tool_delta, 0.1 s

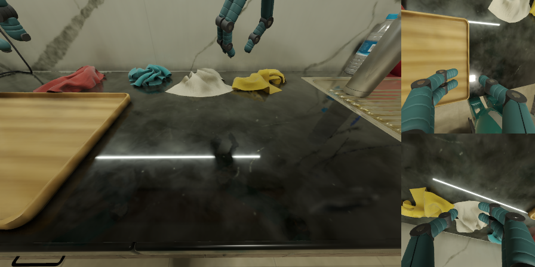R 87 55 354, -8 98 20, -91 1 -42, 37, tips 0 -28 145, 12 26 146, -12 27 147. L -265 21 216, 29 95 10, 96 -29 -7, 38, tips 0 28 145, 12 -27 146, -12 -27 146. Base. Head 0 42. Camera 1050, 0 67 74, 100 0 0

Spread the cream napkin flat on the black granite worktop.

R500500499500500500501t500500500i500500500m500500500 L522529516502499508501t500500500i500500501m500500501 B500500500
